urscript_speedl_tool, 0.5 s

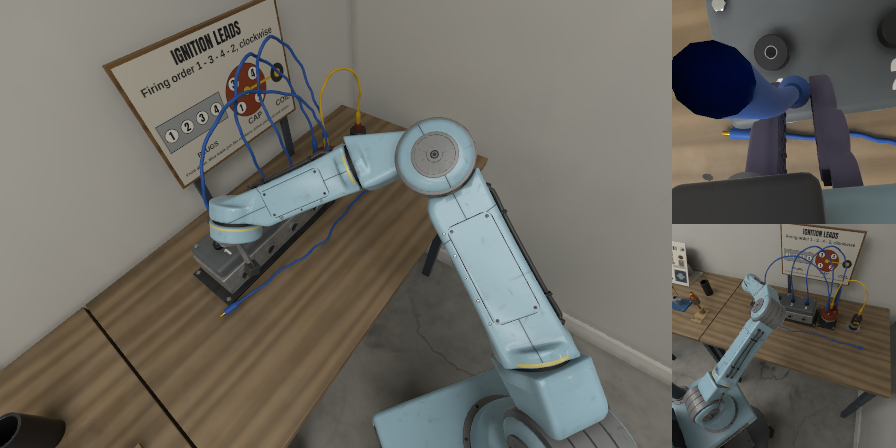R -287 544 398, -49 79 38, 62 0 79, 15. Base. Camera 711, -5 79 61, 100 6 0

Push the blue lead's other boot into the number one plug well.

speedl(in_tool([0.036, -0.026, 0.034, 0.00, 0.02, 0.00]), a=5)
rq_move(253)
set_base([0.000, 0.000, 0.000])
